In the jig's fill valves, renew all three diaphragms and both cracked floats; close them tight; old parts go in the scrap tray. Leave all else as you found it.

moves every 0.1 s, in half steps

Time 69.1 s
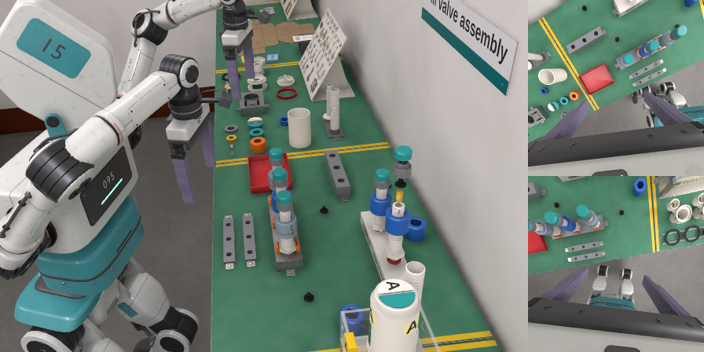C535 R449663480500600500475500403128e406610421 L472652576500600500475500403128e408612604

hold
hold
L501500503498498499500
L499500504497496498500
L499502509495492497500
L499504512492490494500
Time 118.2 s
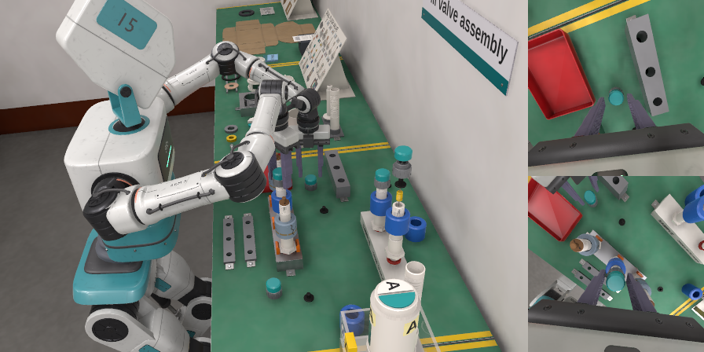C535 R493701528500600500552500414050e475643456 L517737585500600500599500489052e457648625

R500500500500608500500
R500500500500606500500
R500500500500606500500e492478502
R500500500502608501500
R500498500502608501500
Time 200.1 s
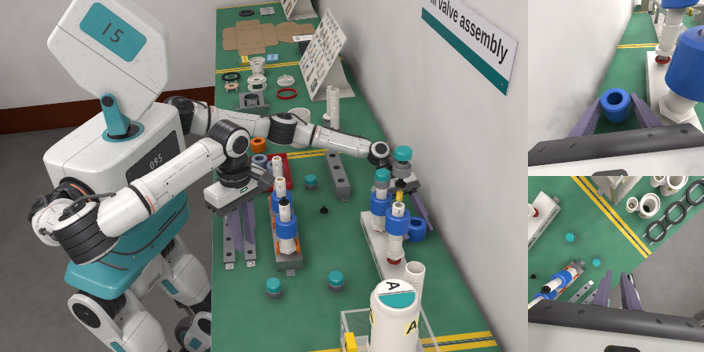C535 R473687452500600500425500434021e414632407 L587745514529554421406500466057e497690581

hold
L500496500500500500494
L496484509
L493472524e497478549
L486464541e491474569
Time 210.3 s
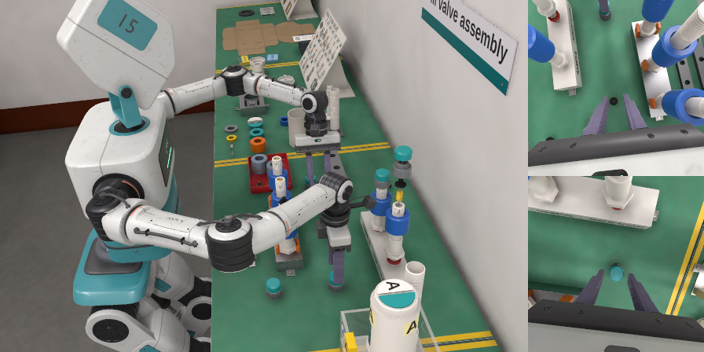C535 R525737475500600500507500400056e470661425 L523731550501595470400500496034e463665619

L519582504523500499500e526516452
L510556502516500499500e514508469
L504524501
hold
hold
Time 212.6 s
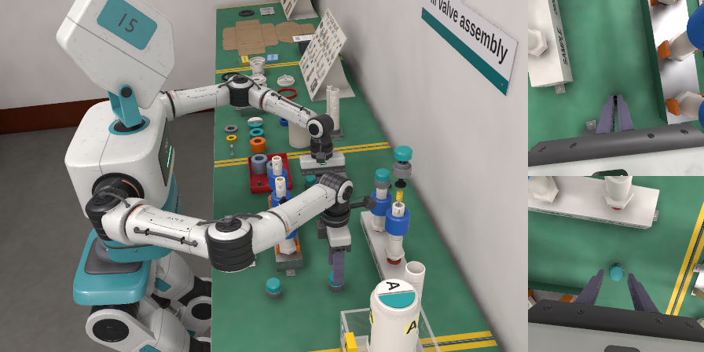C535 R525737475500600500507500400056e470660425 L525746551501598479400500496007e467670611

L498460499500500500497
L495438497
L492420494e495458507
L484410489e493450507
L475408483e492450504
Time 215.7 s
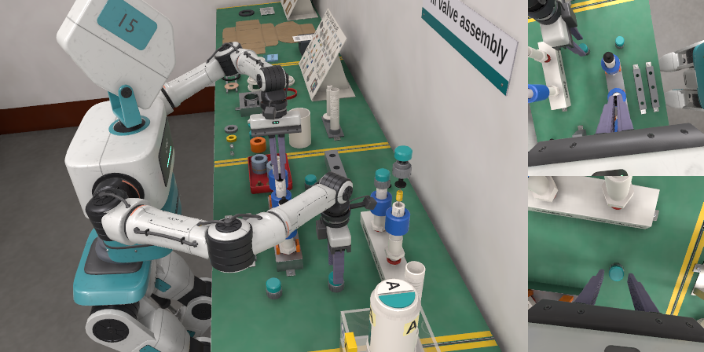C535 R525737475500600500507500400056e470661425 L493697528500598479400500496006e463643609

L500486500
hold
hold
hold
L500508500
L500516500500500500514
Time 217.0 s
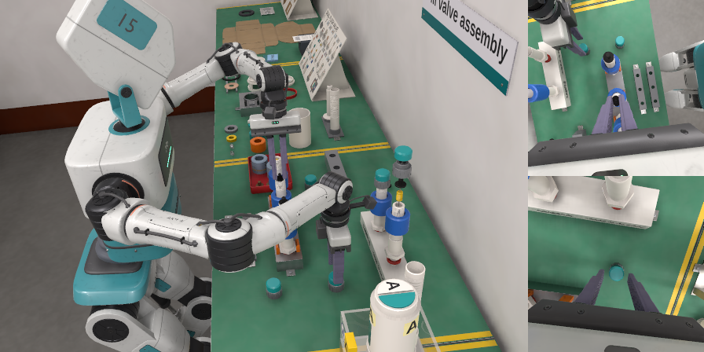C535 R525737475500600500507500400056e470660425 L493697528501598479400500496020e463643610

L500498500
L502474501500496500500e494480498
L511452505498492499500
L538462522496484499500
L569484538493474500500
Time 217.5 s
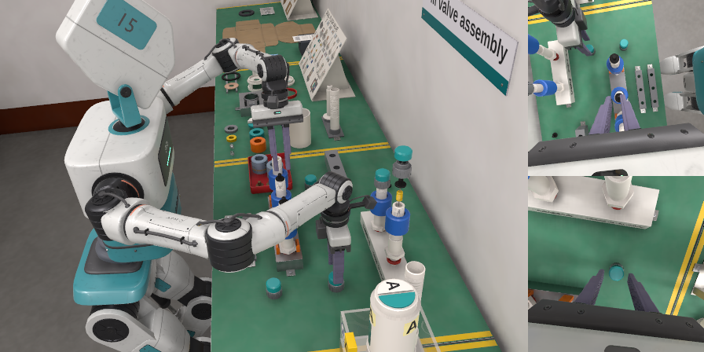C535 R525737475500600500507500400056e470660425 L497690530503597478401500489020e462640610

L586506548491468499500
L590520550490466498500e496518524
L591528551491464496500
L591532551492464494503
L591538551492464494500
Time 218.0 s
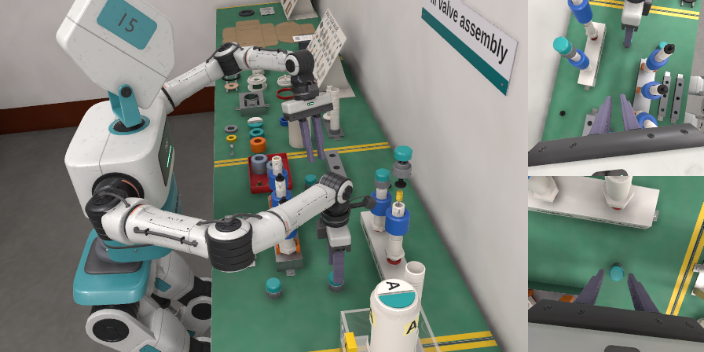C535 R525737475500600500507500400056e470660425 L522695543513595471409499458020e462646615

L590540550490464493500
L590542550491464492500e503524507
L590544550493466493500e508522496
L588546549493466493500e511528491
L586550548494464491500e510528490
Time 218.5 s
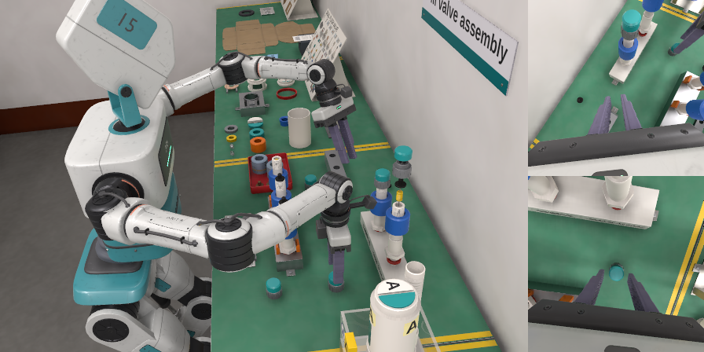C535 R525737475500600500507500400056e470660425 L547707557528591470429499430023e464654615

L585552546494464491500
L583554545495464489500
L580558546495464489500
L579562545495464489500
L574568541496464488500
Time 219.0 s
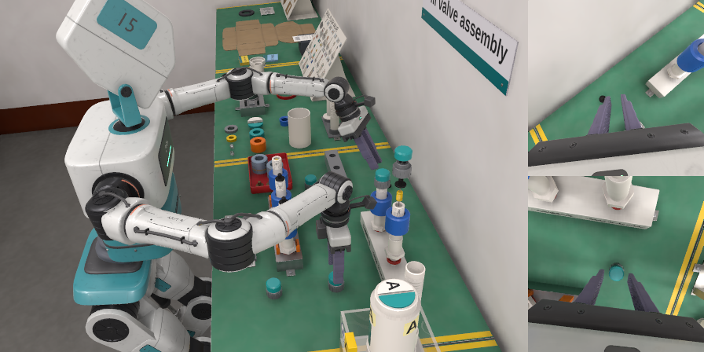C535 R525737475500600500507500400056e470660425 L570724571544587478457499410023e468664607

L567572537496466488500
L549570527497470491500
L529560515498476492500
L514534505
L504510501501496498500
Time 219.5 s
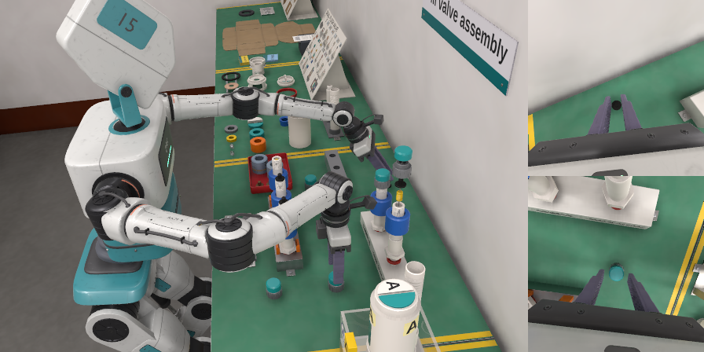C535 R525737475500600500507500400056e470660425 L581740578554583488479500402023e470674597

hold
hold
hold
L501500498
L500506500
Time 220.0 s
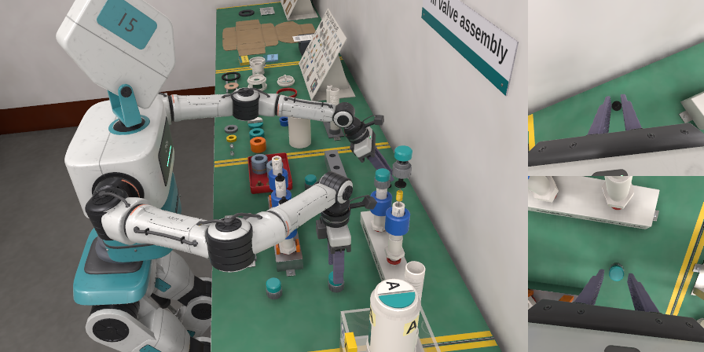C535 R525737475500600500507500400056e470660425 L581740577554583489480500402023e471674596

L501518503
L502524504
L502524501
L499518502
hold
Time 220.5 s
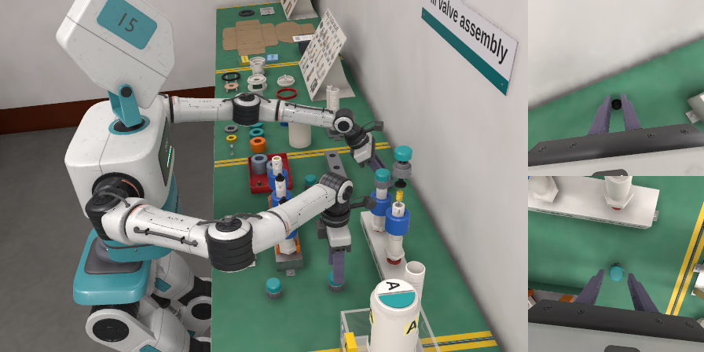C535 R525737475500600500507500400056e470660425 L581746578554583489480500402023e471678594

hold
L500500500
L500500500500500500483
hold
hold
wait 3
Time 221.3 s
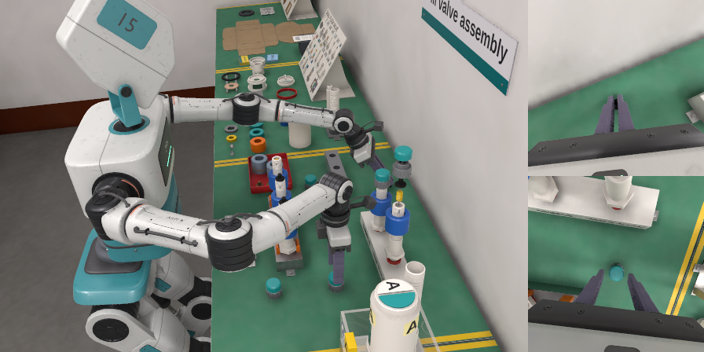C535 R525737475500600500507500400056e470660425 L581746578554583489480500402008e471678594

L500488500
L497468498
L486452495500500500497e492458550
L467446492
L449444489
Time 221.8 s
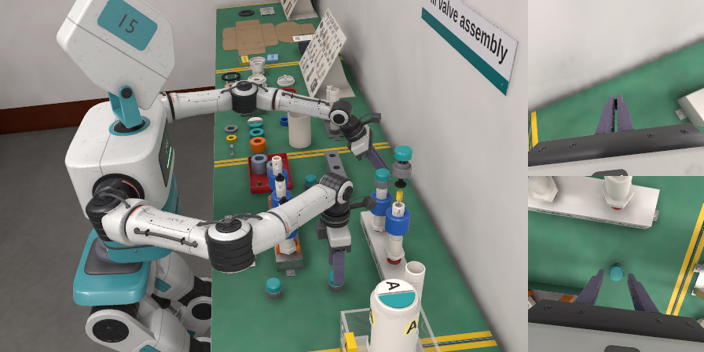C535 R525737475500600500507500400056e470661425 L579738577555583489480500402007e469670604

L437440483
L423438478
L412436476
L411438474
L411442474e462450544
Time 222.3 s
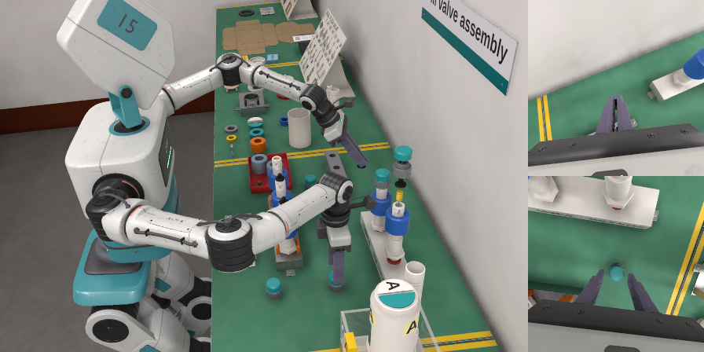C535 R525737475500600500507500400056e470661425 L556719571555583489480500402006e459655624

L411444474
L409446473
L407448472
L407448472
L407450472e469464517
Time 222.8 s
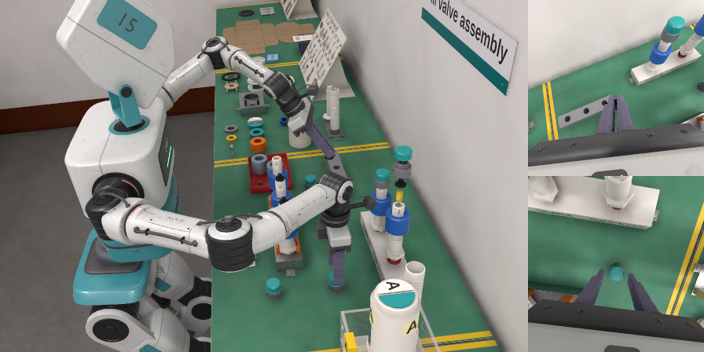C535 R525737475500600500507500400056e470660425 L530704564555583489480500402006e449645633

L405452473
L403454472
L403458472
L403464472e479468502
L416478473e484470499
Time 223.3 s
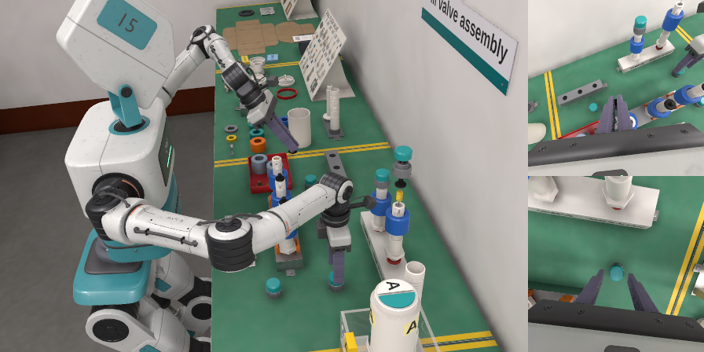C535 R525737475500600500507500400056e470660425 L503693557555583489480500402006e442636636

L434496479
L462504488
hold
hold
hold
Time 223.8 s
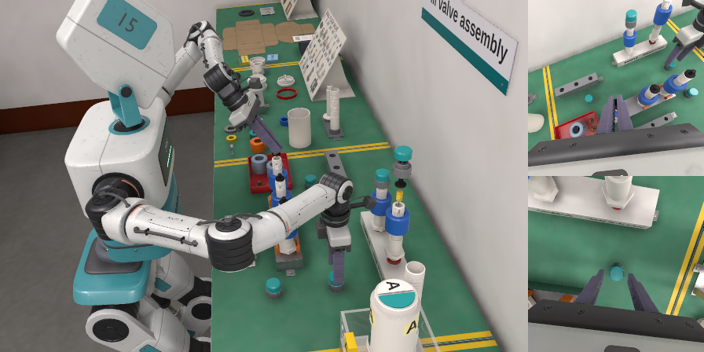C535 R525737475500600500507500400056e470660425 L494692555555583489480500402006e441634635

hold
L499498497
hold
L501500498
hold
hold
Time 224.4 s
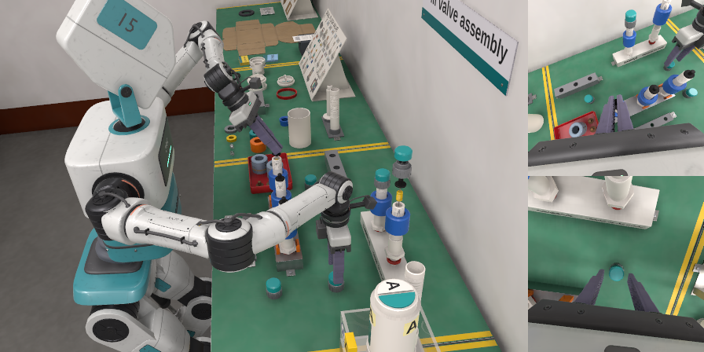C535 R525737475500600500507500400056e470660425 L494692554554583489480500402006e441634635

L500508500
L500518500
L500520500
L500518500
L500518500
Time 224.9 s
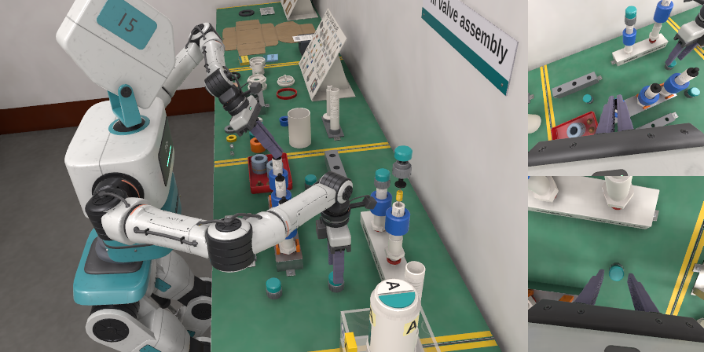C535 R525737475500600500507500400056e470660425 L494696554555583489480500402006e442635635

L499522502
L499524502
L499522502501500503500
L499514502
L499506502
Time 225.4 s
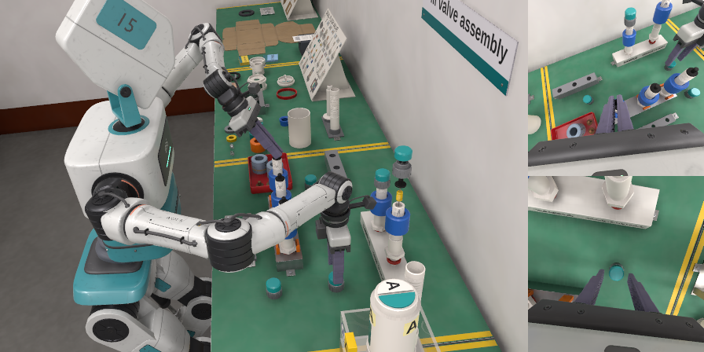C535 R525737475500600500507500400056e470660425 L494696554556582488480500402006e442636635

L499496502
L499488502
L500488500
hold
hold
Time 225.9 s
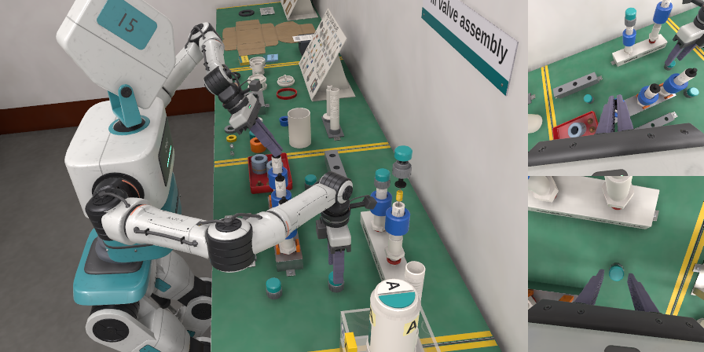C535 R525737475500600500507500400056e470660425 L494694554555583489480500402006e442635635

R500518500 L500506500
R500534500 L500514500500500500514
R503542499 L500512500
R501542498
R501536498
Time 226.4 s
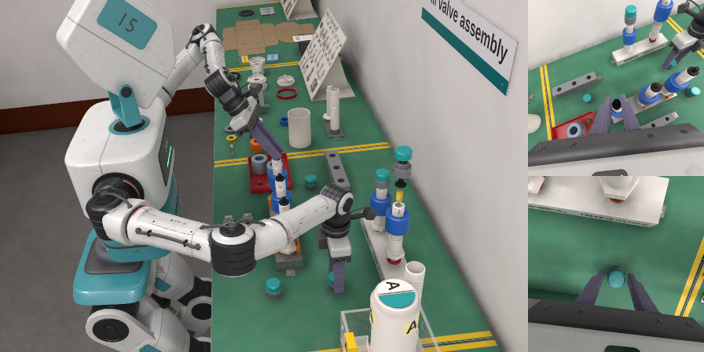C535 R525746475500600500507500400056e470664425 L494696554555583489480500402021e442636635

R501526498
R500514500
hold
hold
R500500500500500500478
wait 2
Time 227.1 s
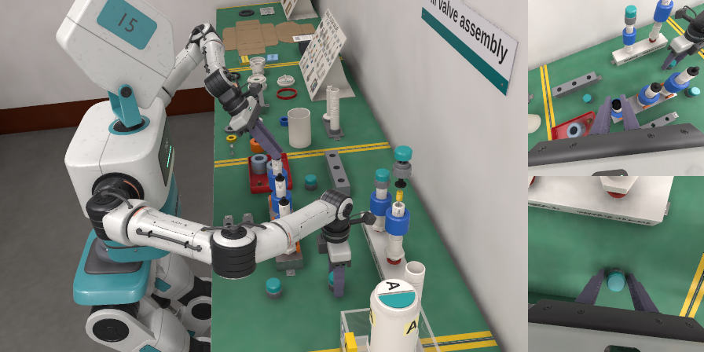C535 R525749475500600500507500400056e471666425 L494696554555583489480500402020e442636635

hold
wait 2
R500498500500500500493
R500498500500500500504
L500498500
L502474501501498503500e492482497
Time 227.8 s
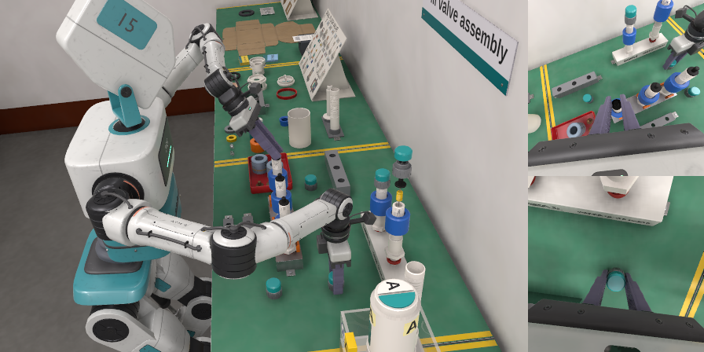C535 R525749475500600500507500400039e471666425 L494696554555583489480500402020e442636635

L507452507501496506505
R501500498 L524468529502492511500
R502498501 L542504551502486518521
R502480501500496500500 L550540564503482524500
R499456502500492500500 L549562566503482527521
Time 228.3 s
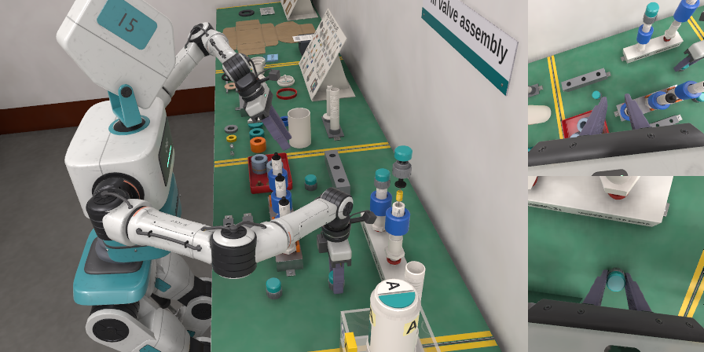C535 R525747475500600500509500400039e471665425 L502693564543590495490500401041e442636636

R494428508500486500500 L547574562502482526500
R489408519499478502500 L545580558502480526500e526528491
R481402531499474502500 L541586553500480524500e530530484
R474404541500472500500 L536590547499482526500e531534483
R470408550500472500500 L530594541497482525500
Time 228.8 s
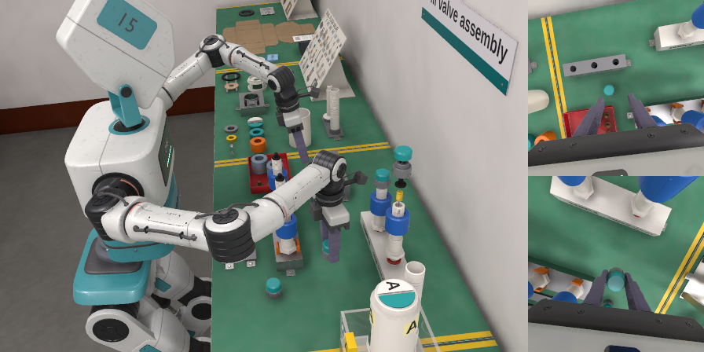C535 R521723482501600500529500404039e470655426 L514717580518598501508500400056e450645633

R466414557499472502500 L523594533497480525500
R462422561499472502500e505456535 L514588522498484520500
R462426566500472500500 L506570512497488515500
R457430570500474500500 L502538504497492508500
R453436575502474501500
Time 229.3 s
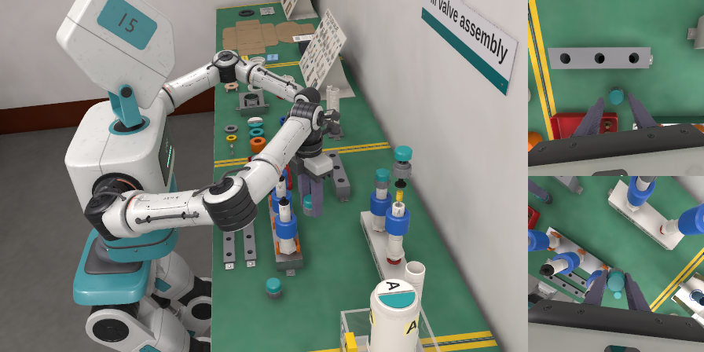C535 R511701499501600500553499415039e471643436 L517737585499600500521500402056e457656627

R452442579502472501500 L501500498501500498500
R451448581499472502500
R451458585500472500500
R449474584500474500500e499476560
R460500565500478500500
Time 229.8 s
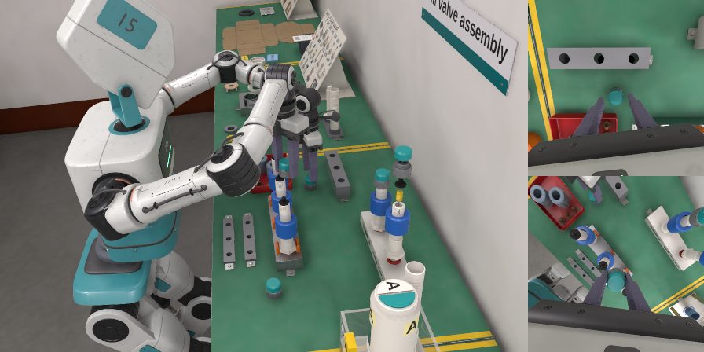C535 R498689520500600500572500431039e473635453 L517737585500600500521500402056e457656627

R474520545502482501500
R488520524 L500500500
hold
hold
hold
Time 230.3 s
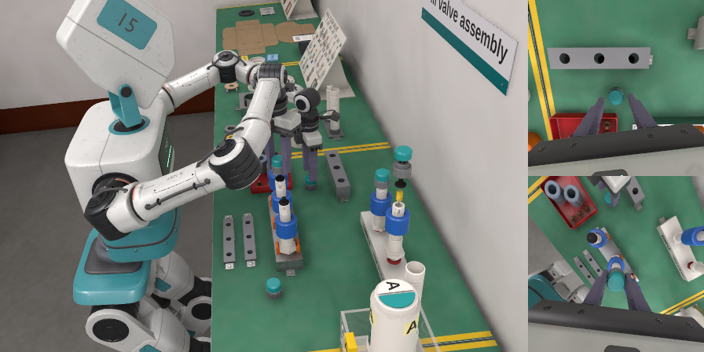C535 R493691529500600500579500439039e473637457 L517737585500600500521500402056e457656627

R501514498
R500530500
R500534500
R500530500
R500524500
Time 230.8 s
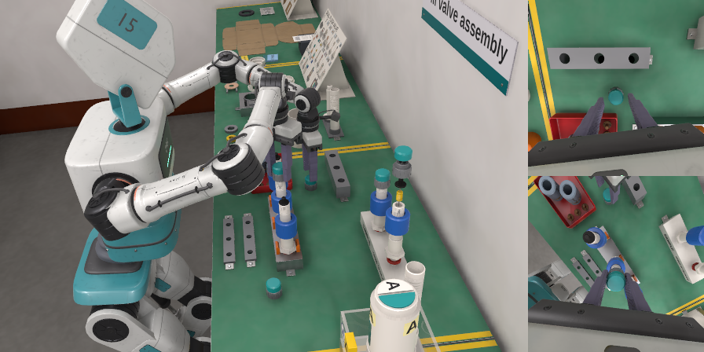C535 R493698528500600500579500439039e475640456 L517737585500600500521500402056e457656627

R500518500500506500500
R500510500500544500500
R500504500500586500500e494484498
R500504500500604500500
R500504500500608500500
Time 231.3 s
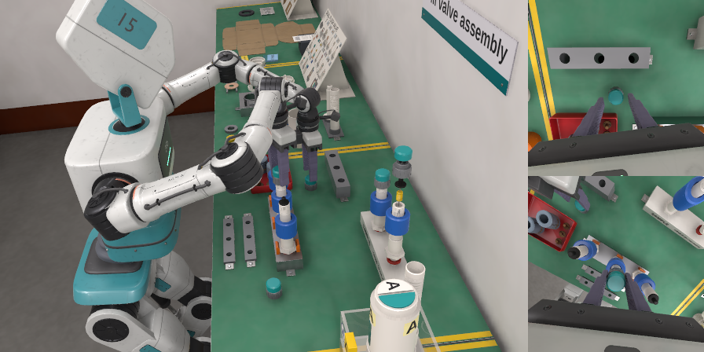C535 R493700528500600500536500407039e474638456 L517737585500600500521500402056e457656627

R500504500500608500500
R500504500500608500500e490478500
R500504500502608501500
R500504500500606500500
R500504500500606500500e488476504
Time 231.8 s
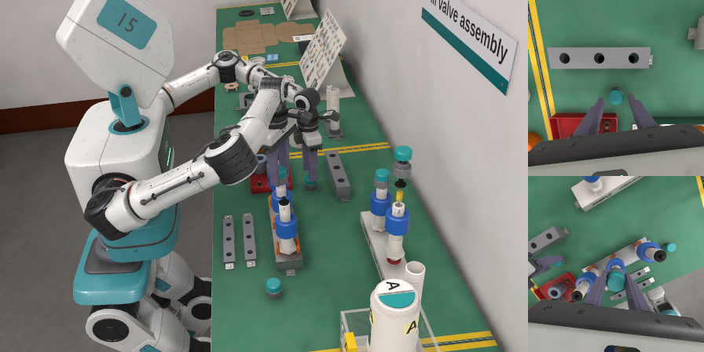C535 R493700528500600500439500420039e472633457 L517737585500600500521500402056e457656627

R500504500500608500500
R500504500500608500500
R500504500502608501500e487474505
R500504500502608501500
R500504500500608500500
